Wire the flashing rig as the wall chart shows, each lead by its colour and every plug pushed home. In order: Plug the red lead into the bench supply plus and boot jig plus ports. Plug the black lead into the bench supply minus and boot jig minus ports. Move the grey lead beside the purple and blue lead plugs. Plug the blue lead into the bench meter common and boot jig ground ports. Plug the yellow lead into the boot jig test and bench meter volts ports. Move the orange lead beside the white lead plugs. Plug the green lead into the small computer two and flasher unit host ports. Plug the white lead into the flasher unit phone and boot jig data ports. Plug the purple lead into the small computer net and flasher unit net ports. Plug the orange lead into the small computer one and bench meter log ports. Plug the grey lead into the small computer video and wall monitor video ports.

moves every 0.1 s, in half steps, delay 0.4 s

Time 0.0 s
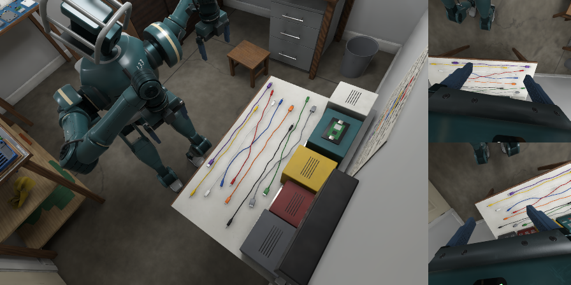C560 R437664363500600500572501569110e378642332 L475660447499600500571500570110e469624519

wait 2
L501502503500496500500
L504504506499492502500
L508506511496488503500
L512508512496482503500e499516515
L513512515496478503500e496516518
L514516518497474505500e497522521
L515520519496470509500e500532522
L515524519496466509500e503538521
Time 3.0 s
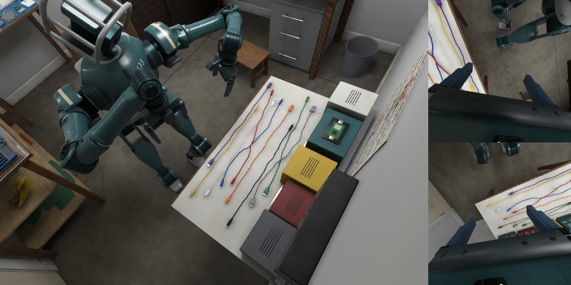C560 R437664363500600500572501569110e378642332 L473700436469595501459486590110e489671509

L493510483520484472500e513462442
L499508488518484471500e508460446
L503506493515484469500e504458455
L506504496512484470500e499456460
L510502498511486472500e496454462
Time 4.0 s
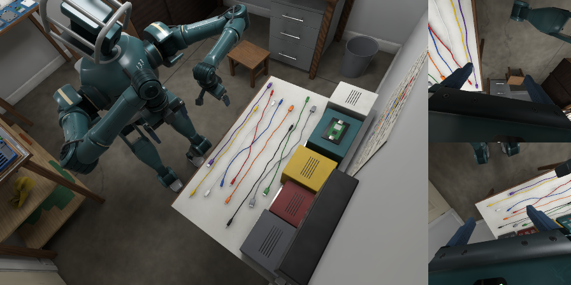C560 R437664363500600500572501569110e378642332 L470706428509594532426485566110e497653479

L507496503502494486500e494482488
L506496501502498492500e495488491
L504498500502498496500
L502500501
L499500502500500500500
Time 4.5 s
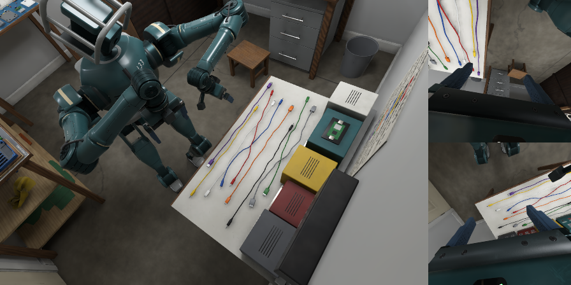C560 R437664363500600500572501569110e378642332 L473705429525589538418498557110e495644474

L500500500
hold
B501501500
B504504502
B508510505
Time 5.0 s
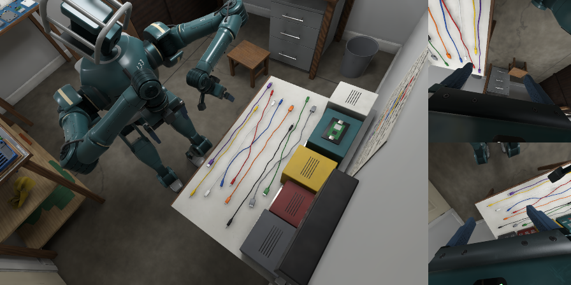C560 R437664363500600500572501569110e378642332 L474705429527588539418500557110e494643473

B513516508
B518521511
B522526513
B526530515
B528533516
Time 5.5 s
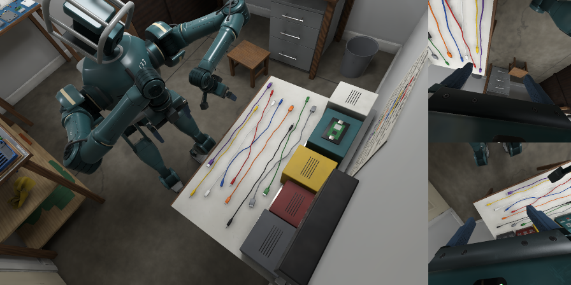C560 R441664363500600500571500570110e381642332 L477704430526588539417500556110e497643474

B530535518
B530537518
B531537518
B530536518
B529534517
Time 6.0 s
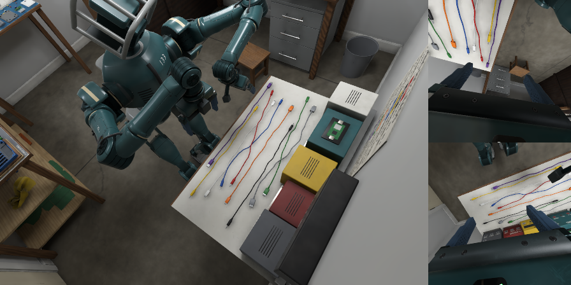C560 R466664369500600500568500574110e405642334 L498705437524588540414500551110e514643481

B527532516
B524528514
B520524512
B516519510
B512513507
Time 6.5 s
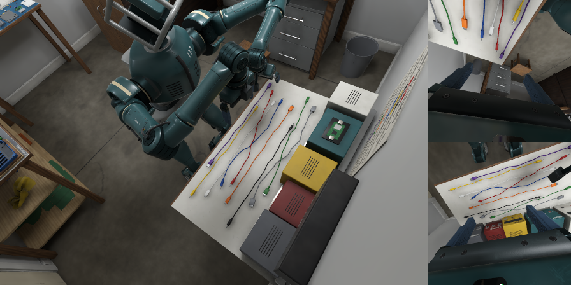C560 R496664378499600500563501578110e438642339 L524705448521588542411500545110e536643493

B507507504
hold
hold
hold
hold
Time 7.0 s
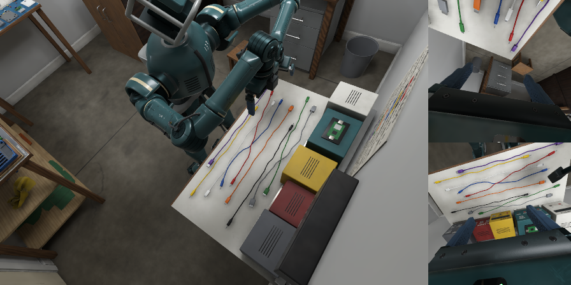C560 R512664384499600500560501580110e458642343 L537705455520588542409500542110e550643501

hold
hold
R495508496498506499460 L500502500500500500460
R492518489497512496460e481496484 L499506502500500500460e496490498
R485530480496520494460e461486475 L496510503500500500460e496486498
R477540473495528493460e448478470 L495512502500500500460e496490498
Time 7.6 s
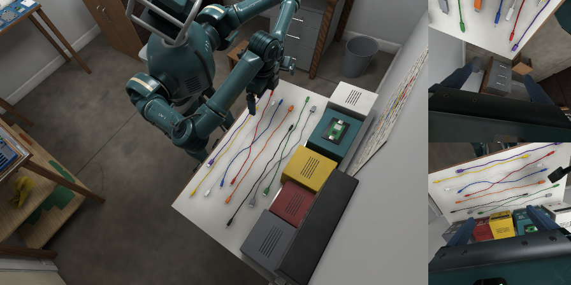C560 R512664384500600500559501580110e459642343 L537705455520588542409500542110e550643502

R473548469493532492460e443476470 L495514502500500500460e499498497
R474550467491534491460e449486473 L496516503500500500460
R472550466490536493460e459502475 L496516503500500500460
R473552465490536493460 L496516503500500500460
R475552465489536495465 L496516505500500500467
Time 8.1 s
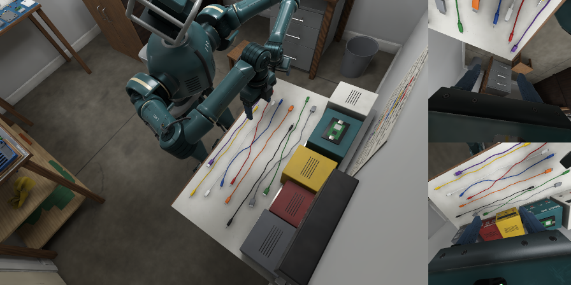C560 R508671379504600495573501569077e452640338 L537707456520588543409500542074e550641501

R474552467489536495500 L496516505
R474552467489536495500 L496516505
R472552466488536497500 L496516503
R472552466487536498500 L496516503
R472552466487536498500 L496516503
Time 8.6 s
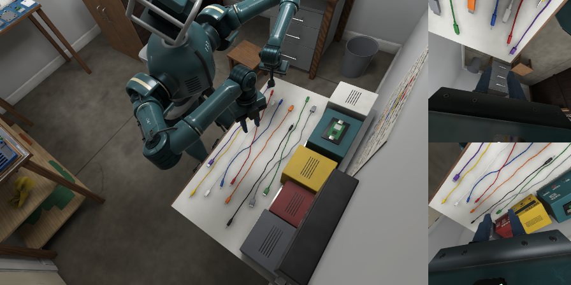C560 R501685370507598484591501541032e441640332 L536711457520588543409500542029e550643501

R472552466487536498500 L496516503
R472552466487536498500 L494516504
R474552467488534501500 L494516504
R474552467488534503500 L496516503
R474552467488536503500e502516496 L498516504
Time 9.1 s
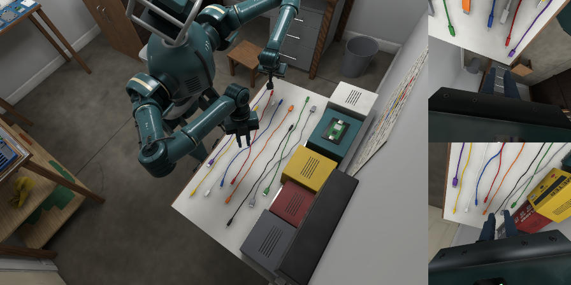C560 R494699361502596471600500508019e436645328 L535715457520588543409500542019e551645501

R474552467488536503500e502516496 L496516505
R475554468488536503500 L496520503
R476556471489534504500 L496526503
R484556479494532504500 L497534501
R490556488497530501500 L497542501500498500500
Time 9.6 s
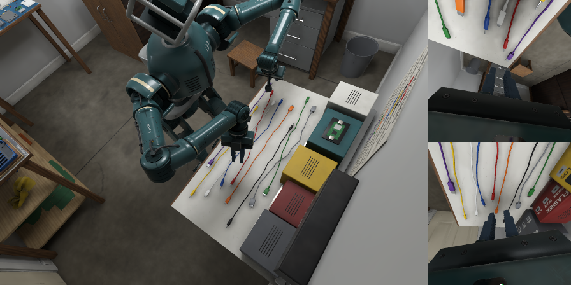C560 R486714352490592461597500475019e435651326 L533720458520588543409500542019e552647500

R495544496497522501500 L500538500
R498530499500514500500 L500528500
R502514501500506500500 L500516500
hold
hold
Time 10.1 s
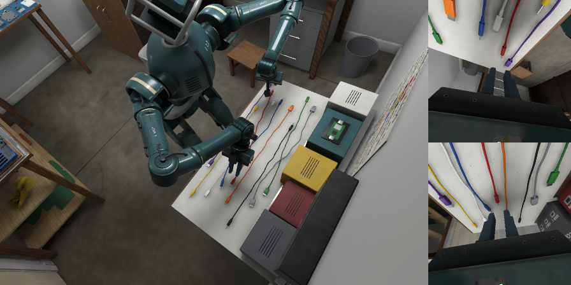C560 R482729346475588460585500448019e437658326 L533729459520588543409500541019e553651498

hold
R498508499 L500508500
R496516498 L498518499
R494524495 L498530499499498502500e501510489
R494530495500498500500 L498538499
R494534495 L499540497
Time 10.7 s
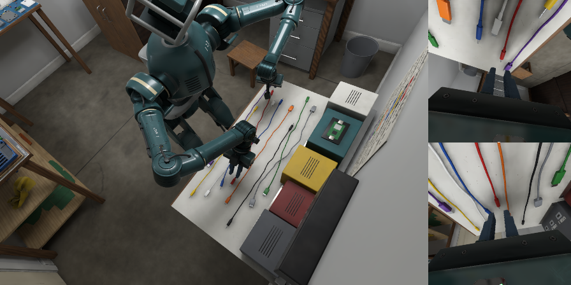C560 R482731346474588461583500444019e438660326 L533731459520588543409500541019e553653497

R495532496 L498538499500498500500
R496524498 L498528499
R498516499 L498518499
hold
hold
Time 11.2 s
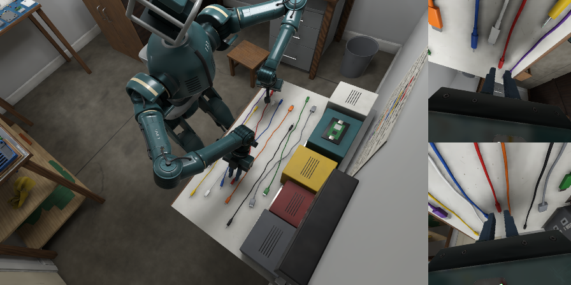C560 R480738345474588461583500445019e437664326 L532739459519588543409500541019e554657494

R500500500
L500500500
hold
R500502500 L500502500
R500506500 L500506500
R500506500 L500508500
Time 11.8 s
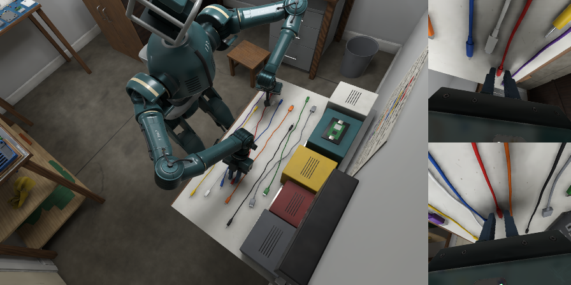C560 R480742345474588461583500445019e437666326 L532744459519588543408500540019e554660493

R500506500 L500506500
R502506501 L500506500
R500506500 L500506500
R500498500 L500500500
hold
hold
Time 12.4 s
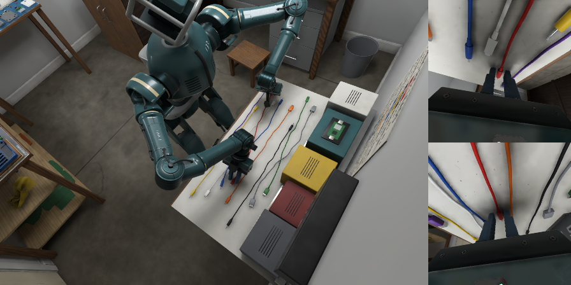C560 R480743345474588461583500445019e438667326 L532745459519588543408500540019e554660493

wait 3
R500502500
R500504500
R500506500
R500506500
R500506500
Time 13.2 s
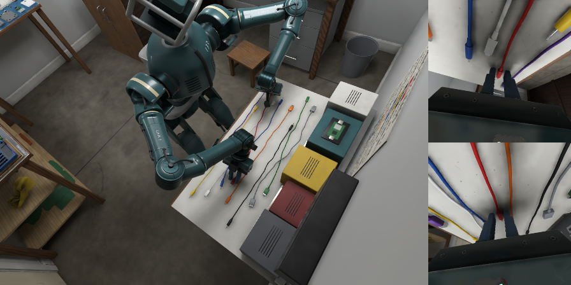C560 R480743345474588461583500445019e438667326 L532745459519588543408500540018e554660493

R500500500
hold
hold
hold
hold
hold
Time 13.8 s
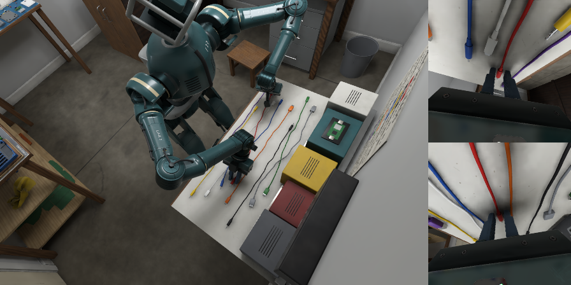C560 R480744345474588461583500445019e438667326 L532745459519588543408500540019e554660493

hold
R498502499
R499502497501498498500 L498502499
R497504496
R498504495 L496504498
hold
hold
R497504496500500500481 L496504498500500500482
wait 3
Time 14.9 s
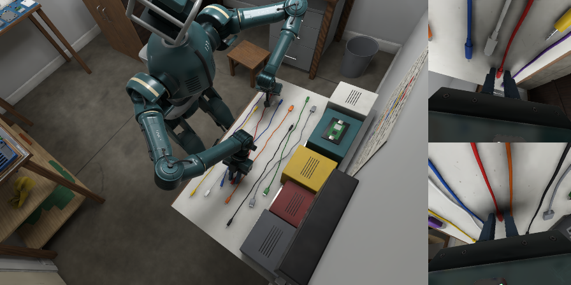C560 R480744345475589461584500446019e437667326 L532745459519588543408500540018e554660492

hold
hold
R501496498 L502496496
R503484499 L502484496
R510462507500498500500 L505462498498504499500
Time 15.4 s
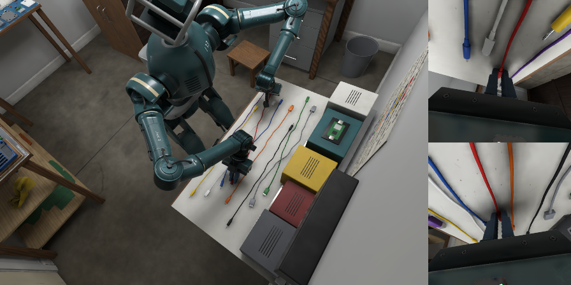C560 R479744344475589461584500446009e437667326 L531745459519588544408500540009e554661492

R517444515498492499500 L510444498498510499500
R531434524497484496500 L518432495499518497500
R544428533497478496500 L526426493500526496500
R553424541498472495500 L533422492498532495500
R556426545498470495500 L537422491496534494500e485452540
R556428545498470495500e538454527 L539426492496534494500
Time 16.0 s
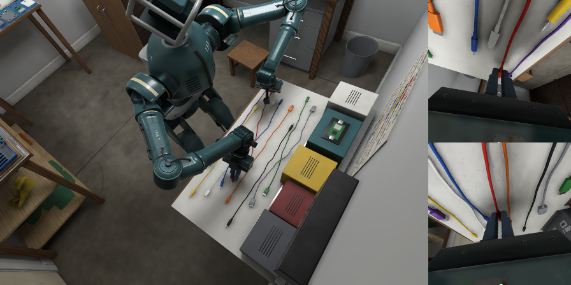C560 R481737346476589460585499448009e437664326 L533738458521588542410501543009e554656495

R559432544496470494500e537436534 L537430491496536494500
R560444547499470493500e534444534 L538442490496536494500
R560456547499468493500e534464532 L540454491496536494500
R559474544499468493500 L540474491496536494500
R561488545500468491500 L538488490494536495500
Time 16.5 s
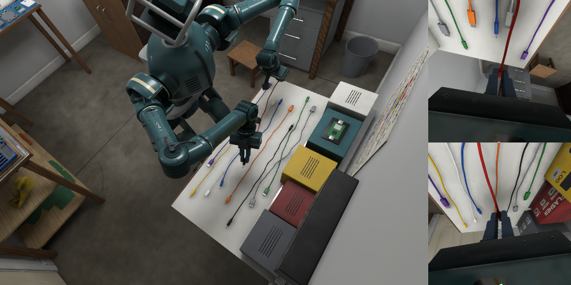C560 R495717356491588454595494471009e447653331 L541717456535588531426506567009e550645504

R560496547502470492500 L538496490493536497500
R560498547502470492500 L538498490495536497500
R560500547501468494500 L540500491495536497500
R560500547501468494500 L540500491493536497500
R560500547502468492500 L540500491493536497500
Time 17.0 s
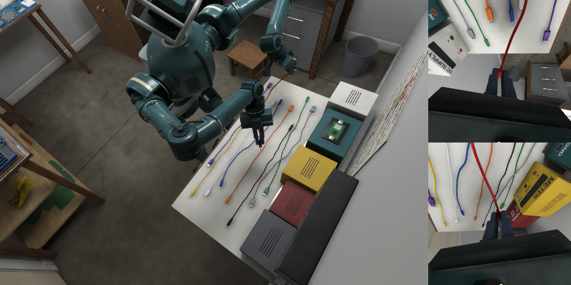C560 R511707369511588453599488499009e456644340 L552707453547587513452512587009e547643516

R560502547502468492500 L538500490495536497500
R560506547503468493500 L539506488494538499500
R560512547503470493500 L539512488493538501500
R560522547503468493500 L538520490493536501500
R560530547503468493500 L538526490493536501500
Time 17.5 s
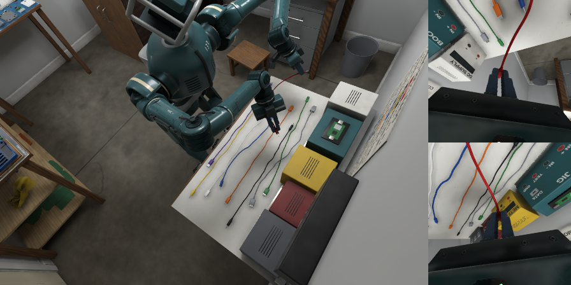C560 R527707381529587460594482527009e464646347 L562707451550586492484519597009e542650529

R560532547505468494500 L538528490493538501500
R560530547505468494500 L538526490493536501500
R559526544505470494500 L538522490493536501500
R556524540505470494500 L537520487495536502500
R549524528504472495500 L533518487496534500500
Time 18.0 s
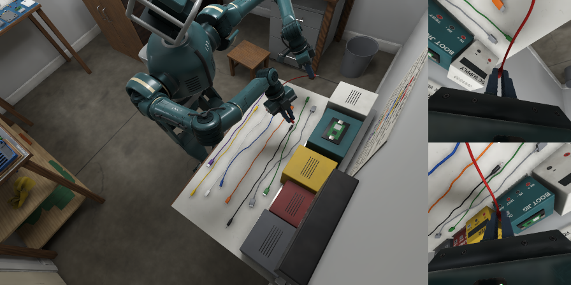C560 R543711394544586473581475553009e471651353 L573711448542586470517524595009e538657538

R538524514502476496500 L528518487496528500500e510490485
R525518503501482498500 L520516490498520499500e510490485
R513512495501488498500 L512510493500512500500e507496490
L504506497500506500500e506504492
R501502498
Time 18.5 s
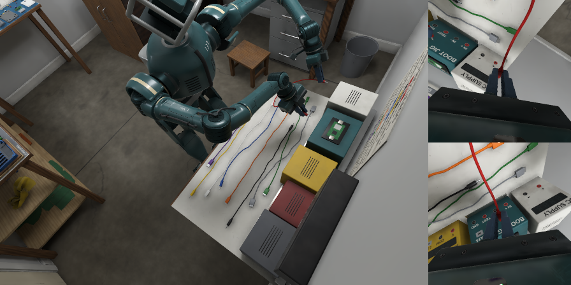C560 R559718405552585490562469572009e476659359 L583718445528584454547530583009e538659538

L500500500
hold
R500502500 L501502498
R504512502 L498512495
R510524507499502502500 L497526488
